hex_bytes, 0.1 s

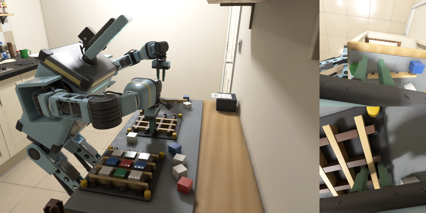R -33 510 923, 0 100 1, -21 1 -98, 24. L 6 416 1434, -2 100 1, 95 2 -31, 24. Base. Camera 1406, 0 39 92, 100 0 0

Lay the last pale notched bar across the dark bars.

8047FD7D4800800800C7D7AA8B983F80381398EC0D800800800
